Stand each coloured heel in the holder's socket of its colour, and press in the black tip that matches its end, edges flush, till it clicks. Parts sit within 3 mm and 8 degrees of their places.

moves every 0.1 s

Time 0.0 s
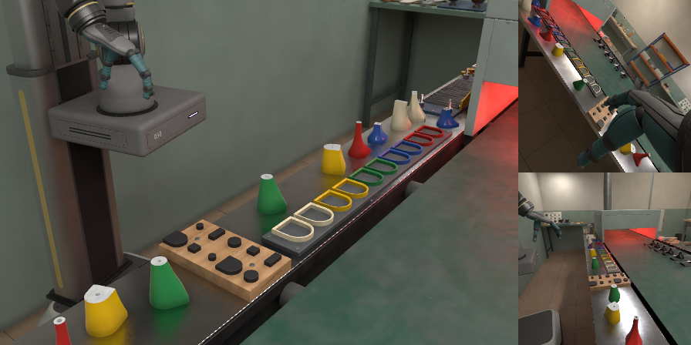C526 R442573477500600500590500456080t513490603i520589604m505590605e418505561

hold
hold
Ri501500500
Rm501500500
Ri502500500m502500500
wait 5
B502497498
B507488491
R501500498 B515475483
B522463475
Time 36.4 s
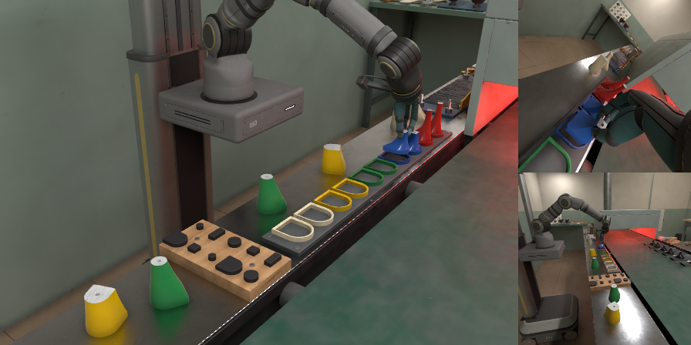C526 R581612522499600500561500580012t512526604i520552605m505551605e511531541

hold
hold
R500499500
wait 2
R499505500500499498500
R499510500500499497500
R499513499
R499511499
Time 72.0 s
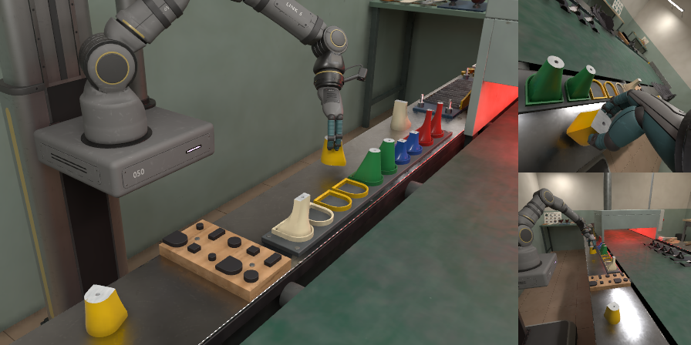C526 R541614514500600500498500400031t513516604i520560605m505560605e471528532

R502476489500464500500t501513498
R503480487500463500500t502515497i499493499m500494499
R504483485500463500500
R504487482500463500500
R504490482500463500500i499492498m500493498
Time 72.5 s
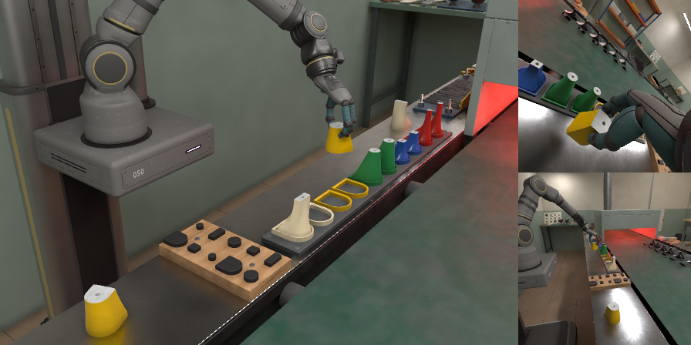C526 R543605509499600500553500415031t513516604i520560605m505560606e460517525

R503493481500463500500
R504495481500463499500
R504497481500463500500
R504498481500463500500
R504499481500463500500
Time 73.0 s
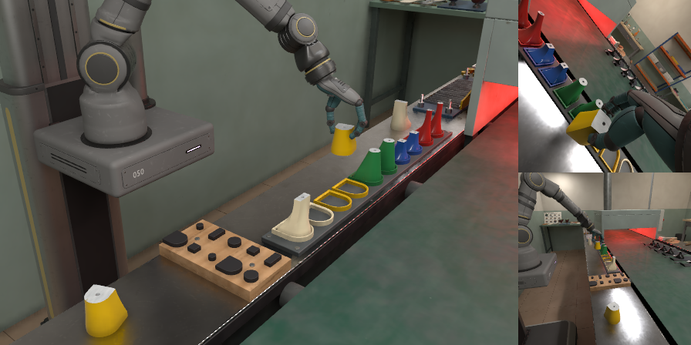C526 R545603501499600500591501458031t513516604i520560605m505559606e455513514

R504500480500463500500
R504501481500463500500
R505501481501463500500
R505502482501462500500
R505502481502462499500
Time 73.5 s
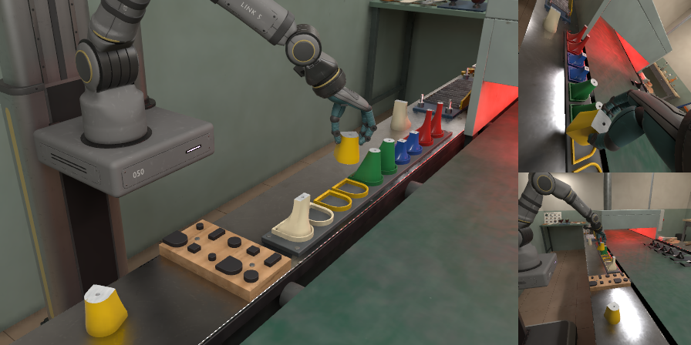C526 R547604492499600498599502514031t513516604i520560605m505559606e454518488

R505505481502462499500
R504508482501463499500
R503512485500465500500
R502515488500469500500
R501515492500475500500
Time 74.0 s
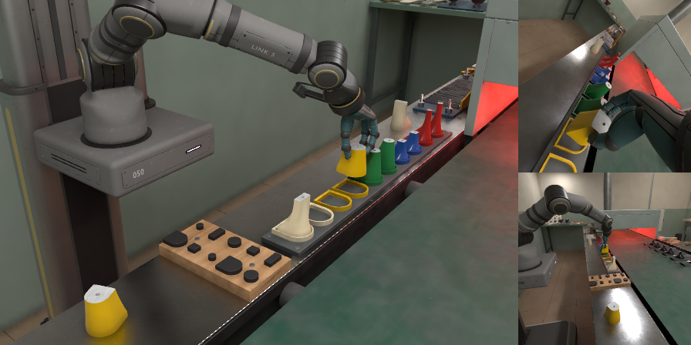C526 R549607486500600499579501561031t513516604i520560605m505559606e456538468

R500513496500481500500
R500508498500489500500
hold
hold
hold
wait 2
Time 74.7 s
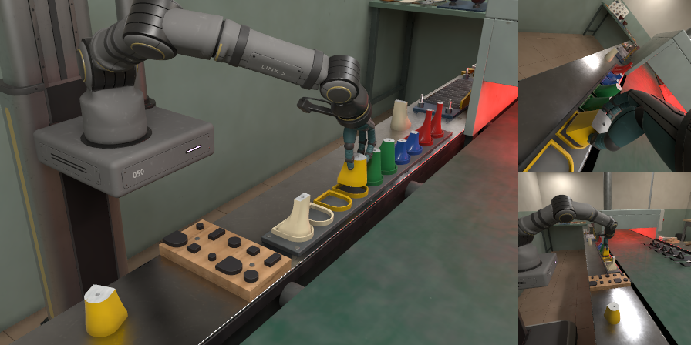C526 R549612484500600499564500577031t513516604i520560605m505559606e459544466

R500499501
hold
hold
hold
R499505499
R499510499501501500500
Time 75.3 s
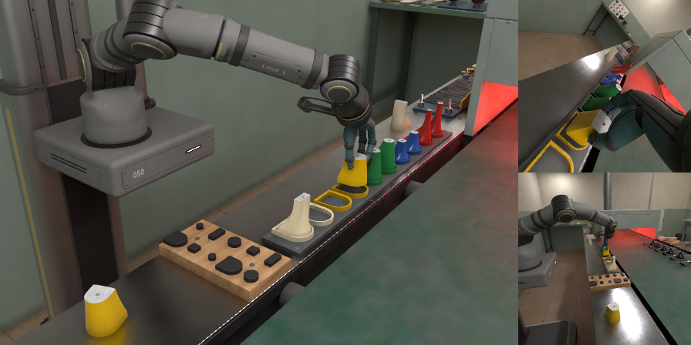C526 R549612484500600499564501577031t513516604i520560605m505559606e459544466

R500512499
R500510499
R500508500
R499508500
hold
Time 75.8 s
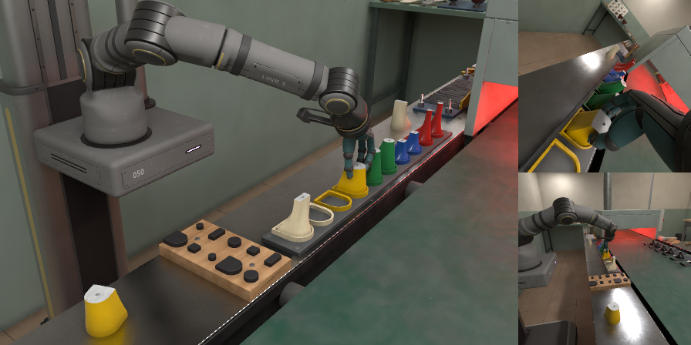C526 R549617484500600500565500576031t513516604i520560605m505559606e460547465

R500502499
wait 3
Rt500511498i500494499m500495498
R500499500t500504500i500498500m500498500
Rt500499500i500501500m500501500
Rt500499500i500501500m500501500
Rt500499500i500502500m500502500
R499498500t500498500i500503500m500503500
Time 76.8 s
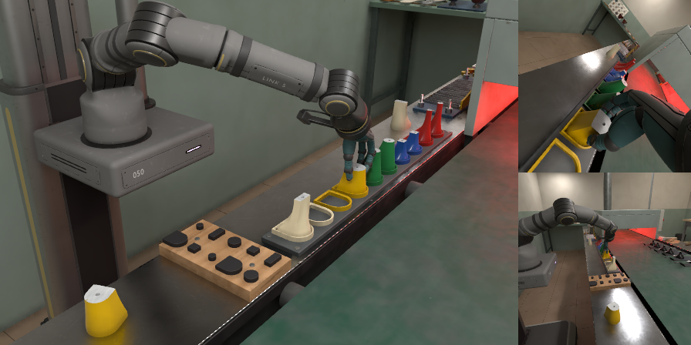C526 R549617484500600500565500576034t513514605i520562605m505561606e460547465

R499488500t500495500i500506500m500507500
R500475500500501500500t500498500i500502500m500503500
R501461502500507500500t500497500i500504500m500505500
R502454507500514500500t500499500
R504460517500520500500
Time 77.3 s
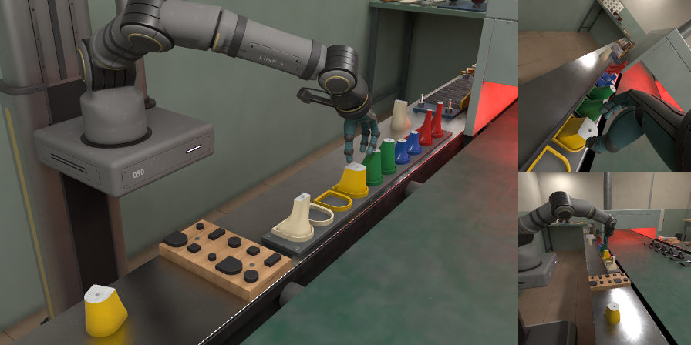C526 R550606485500600500570500571045t513510605i520568605m505568606e457539467

R506473527500522500500
R509487534500523500500
R510494536500523500500
R510499537500523500500
R510500536500523500500
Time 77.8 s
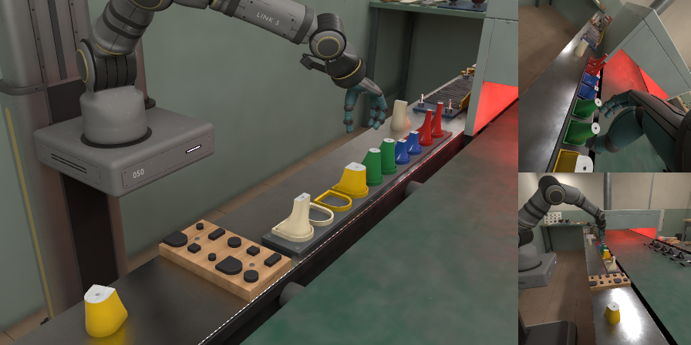C526 R553599499499600500591501542046t513510605i520568605m505569606e457525481

R509501534500521500500
R509501530500519499500
R507503524500516499500
R505503517500512499500
R502503509500507500500
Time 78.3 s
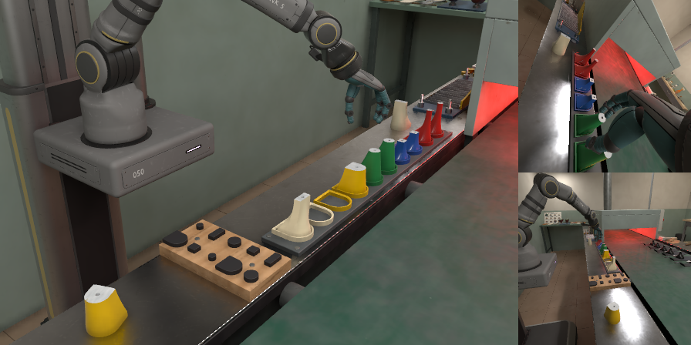C526 R557600512500600500599500515046t513510605i520568605m505569606e461519498

hold
R500500500
hold
hold
B500501500
B500508500
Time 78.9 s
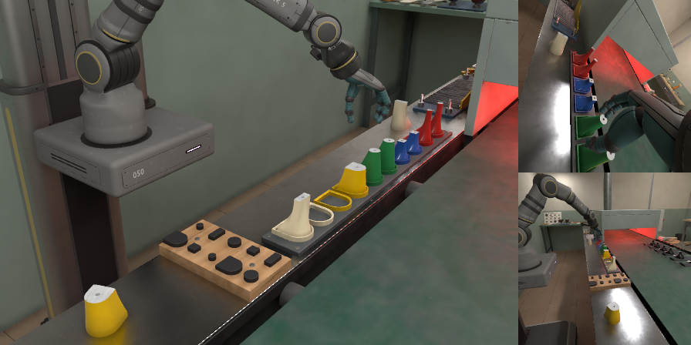C526 R557600514500600500599500512046t513510605i520568605m505569606e462519499

B500521500
B500537500
B501549500
B501557500
B501560499
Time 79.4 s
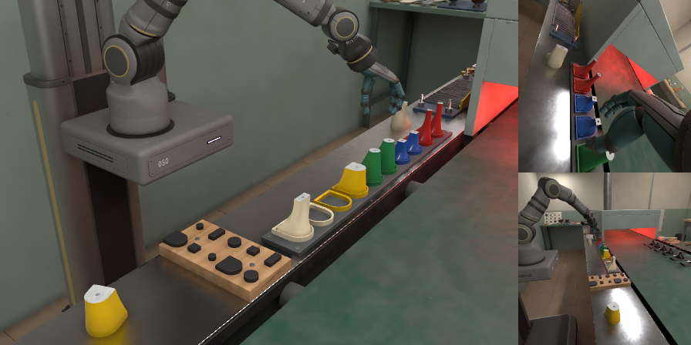C526 R568600526500600500599500513046t513510605i520568605m505569606e474519515

B500559499
B500553500
B500543500
B501529500
B500514500
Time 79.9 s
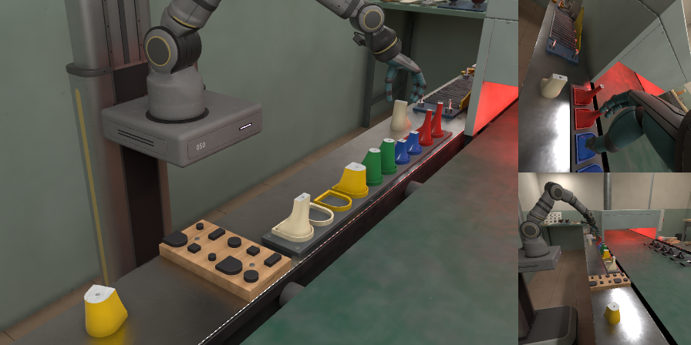C526 R586601549500600500599500512046t513510605i520568605m505569606e490519534

hold
hold
hold
hold
hold
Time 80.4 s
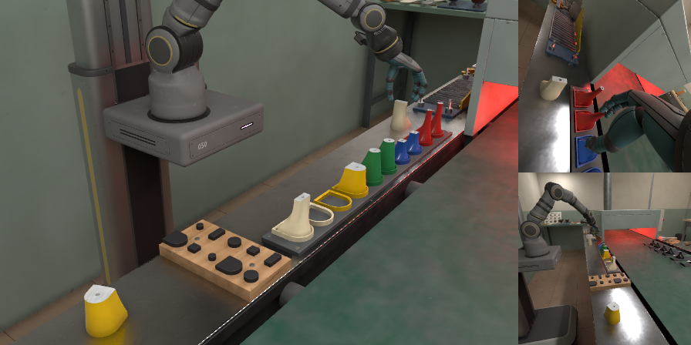C526 R586600549500600500599500512046t513510605i520568605m505569606e490519535

hold
R501500504500504500500
R503500510500508500500
R505500518500513500500
R506499523500516500500
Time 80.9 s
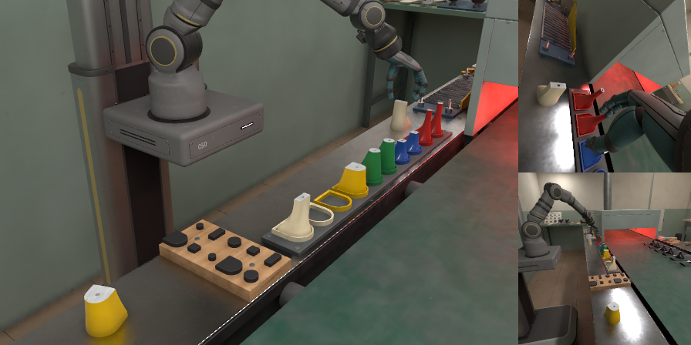C526 R587601553499600500600501501046t513510605i520568605m505569606e492518540

R507500527500519500500
R507500528500520500500
R508501529500521499500
R508501528500522499500
R508503529500522499500
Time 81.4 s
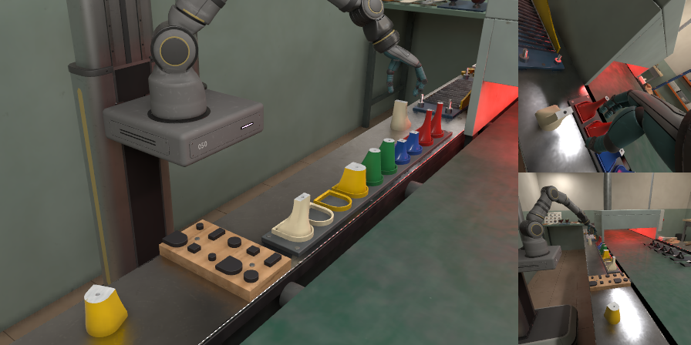C526 R591601566500600500595500470046t513510605i520568605m505569606e495520556

R508504528500521500500
R507506527500520500500
R506507524500518499500
R504510518500514499500
R502511511500510499500
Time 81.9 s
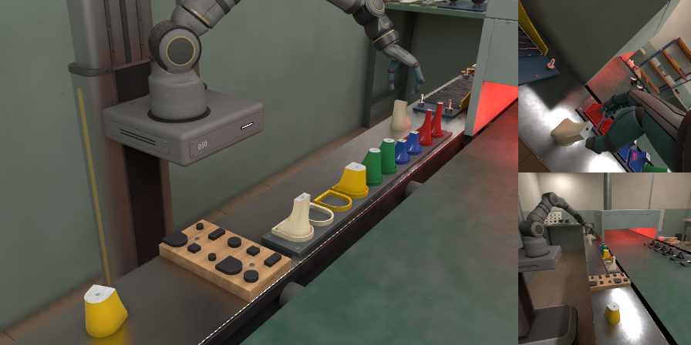C526 R594605577500600500583500445046t513510605i520568605m505569606e500528568

R501508505500506500500
hold
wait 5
R500500498
hold
hold
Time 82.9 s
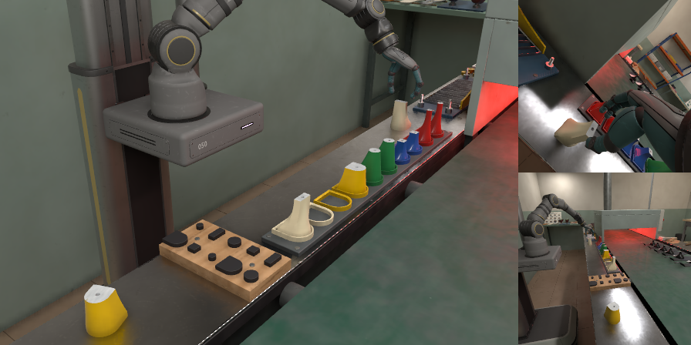C526 R594606578500600500581500442046t513510605i520568605m505569606e501530570

hold
R500505499
R500512500
R500521500
R500525500
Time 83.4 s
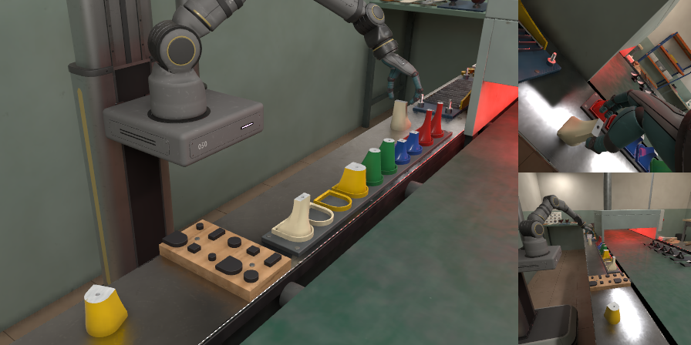C526 R594612578500600500581500442046t513510605i520568605m505569606e502531571

R499524499
R499519499t500503500i500497500m500497500
R499513499t500506500i500495500m500494500
R500508499
R500504499t500505500i500494500m500494500
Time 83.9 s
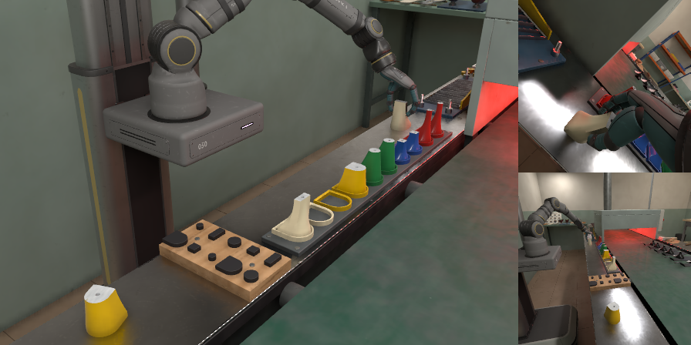C526 R594619578500600500581500442036t513515605i520564605m505564606e504535572

R500502499t500504500i500494500m500494500
Rt500504500i500494500m500494500
Rt500501500i499499500m500499500
Rt500506498i499498499m500498498
Rt501512498i499496499m500495498
Rt501515497i499493499m500493498
R499497499i499493499
R499487497500498500500i499492498m500493498
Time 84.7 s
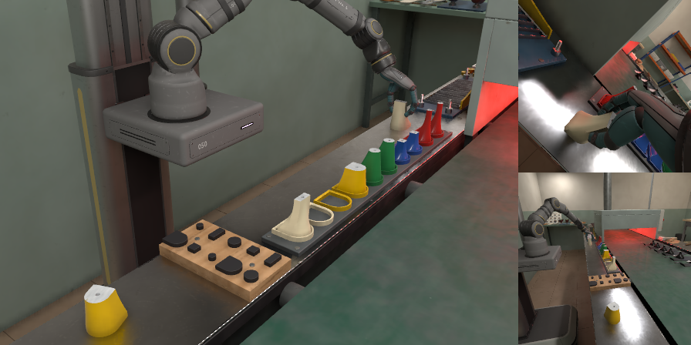C526 R594619578500600500581500442029t513518604i520560606m506560605e504535572

R497474494500496500500
R491462482500491500500
R483456470500487500500
R475459455500483500500
R470467446500480500500
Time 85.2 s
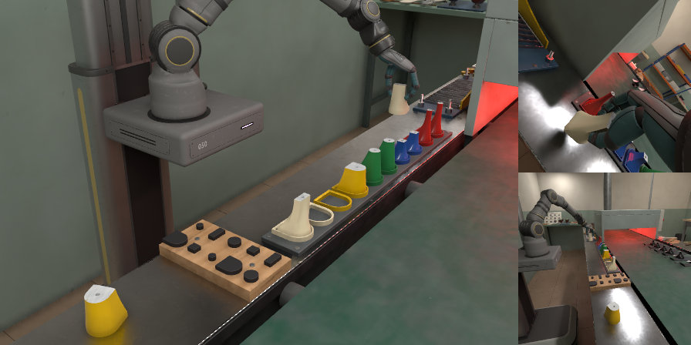C526 R589604569501600500589499455029t513518604i520559605m506559605e495522564

R467476440500478501500
R466483438500478501500
R466488438500479500500
R467491440500480500500
R468493441500480500500e472492465
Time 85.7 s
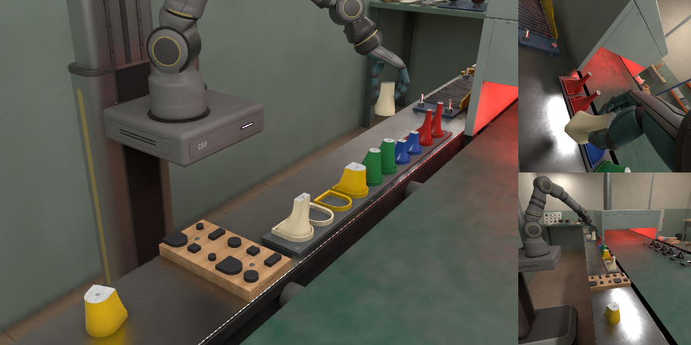C526 R574596542500600500599500486029t513518604i520559605m506559605e479511544

R468495441500480501500e476496469
R468497439500479500500e479499470
R467498437500478500500
R466499436500478500500
R465500435500478500500
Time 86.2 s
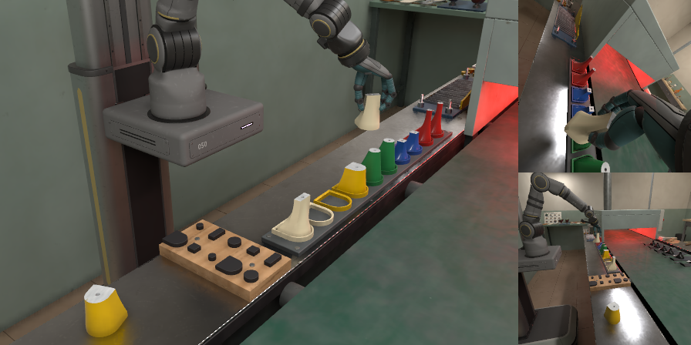C526 R561595518500600500599500515029t513518604i520559605m506559605e470510530

R465501435500478500500
R465503435500477500500
R464505436500477500500i500494499m499493498
R464507437500478500500
R464510437500478500500
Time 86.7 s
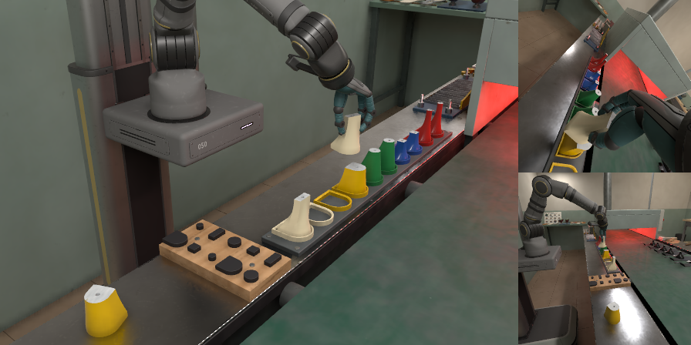C526 R544597486501600500586499551029t513518604i520559605m505559605e466518513

R465513437500478500500
R467519441499479500500
R471524448499481500500
R478528461499485501500
R487528475500490501500
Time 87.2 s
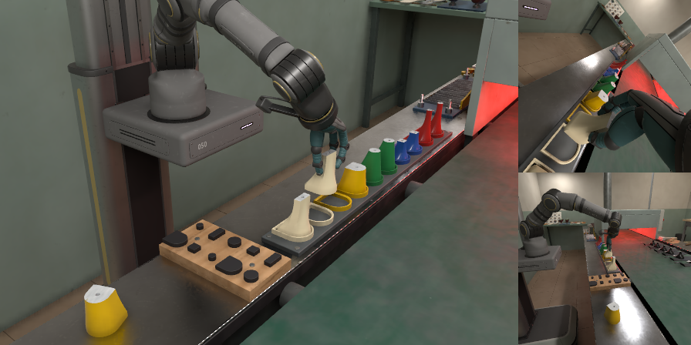C526 R531606461501600500566499575029t513518604i521559605m505559605e468536496

R494521488500494501500
R498511496
hold
hold
hold
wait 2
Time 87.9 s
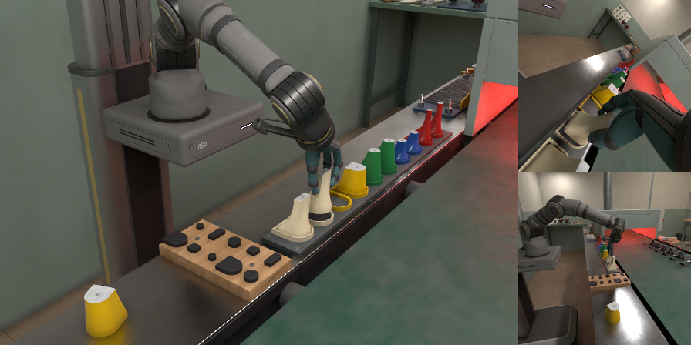C526 R529611458500600500562500579029t513518604i521560605m505559605e469541494

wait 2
R501505500500501500500
R502510500500502501500
R502512500
R501510500
R500508500
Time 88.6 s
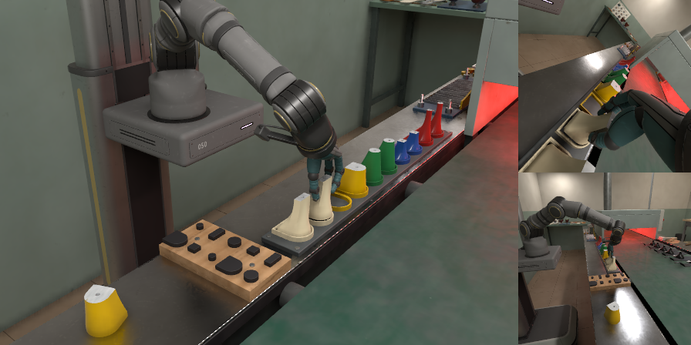C526 R530615458499600500563500578029t513518604i521559605m505559605e470542493

R500508500
hold
hold
R500500500
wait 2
Rt500507499i499497499m500497499
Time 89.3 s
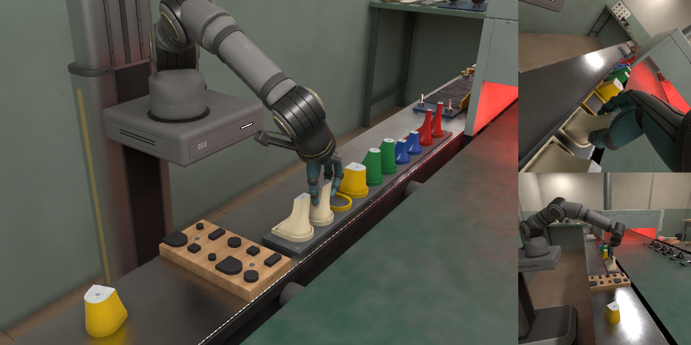C526 R529617458499600500563500578029t513518605i521559605m505559605e470543493

Rt500499500i500499500m500499500
R500499500i500501500m500501500
Rt500499500i500502500m500502500
Rt500499500i500503500m500503500
R500498500t500498500i500503500m500503500
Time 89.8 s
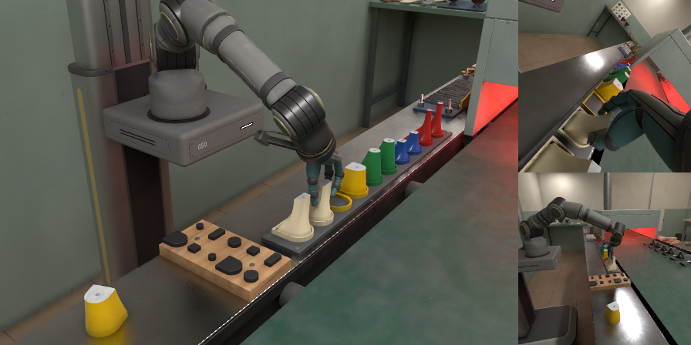C526 R529617458499600500563500578034t513515605i520562605m505562606e470543493

R500486500t500495500i500506500m500506500
R500472500t500496500
R499453499500502500500t500498500i500503500
R497443498500505500500t500499500
R486446489500516500500t500496500i500504500m500504500
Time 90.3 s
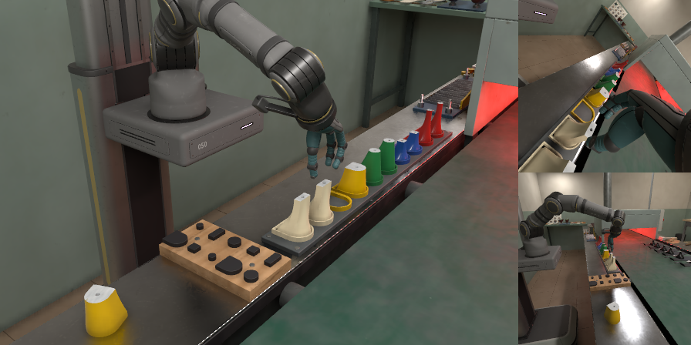C526 R529600457499600500566501575044t513511605i520567605m505568606e469537496

R473458479500527500500
R462475470500536500500
R458488466500538500500
R457496465500539500500
R457499465500539500500
